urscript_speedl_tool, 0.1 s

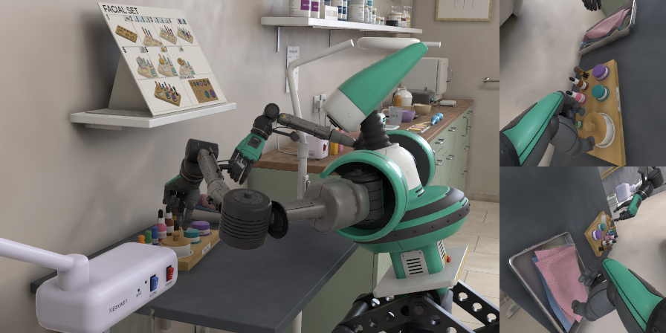R -14 436 2146, -37 89 27, -27 18 -95, 36, tips 15 21 124, 21 72 125, 4 73 125, -12 72 122, -27 75 109. L -159 458 1683, -17 98 -6, 33 0 -94, 29, tips 15 -16 124, 15 -78 126, 6 -43 74, -10 -40 66, -22 -39 59. Base. Camera 1343, 0 18 98, 100 -2 0

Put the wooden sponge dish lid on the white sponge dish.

speedl(in_tool([0.000, 0.000, 0.000, 0.00, 0.00, 0.00]), a=5) # right
rq_move(157) # right
set_thumb([0.000, 0.000, 0.000]) # right
set_index([0.000, 0.000, 0.000]) # right
set_middle([0.000, 0.000, 0.000]) # right
set_ring([0.000, 0.000, 0.000]) # right
set_little([0.000, 0.000, 0.000]) # right
speedl(in_tool([0.094, 0.076, -0.107, -0.03, -0.11, -0.11]), a=5) # left
rq_move(178) # left
set_thumb([0.000, 0.000, 0.000]) # left
set_index([0.000, 0.000, 0.000]) # left
set_middle([0.000, 0.000, 0.000]) # left
set_ring([0.000, 0.000, 0.000]) # left
set_little([0.000, 0.000, 0.000]) # left
set_base([0.000, 0.000, 0.00])
